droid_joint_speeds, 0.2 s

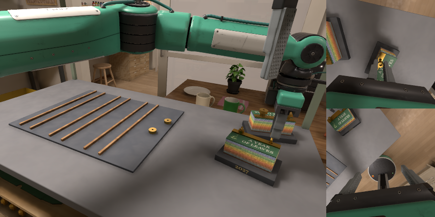R joints 118 27 -90 102 -63 97 -103, 497 -60 334, 0 0 -100, 0 -100 0, 110. L joints 96 12 -102 54 101 -85 -15, 761 93 118, -1 0 -100, -82 -57 0, 15. Torso joints 619. Base. Camera 269 -131 387, 48 76 -43, 86 -51 4

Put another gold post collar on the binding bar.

[0.00, 0.00, 0.00, 0.00, 0.00, 0.00, 0.00, 0.00, -0.03, 0.01, 0.00, 0.01, -0.02, 0.02, 0.00, 0.94, 0.000, 0.000, 0.000, 0.00]
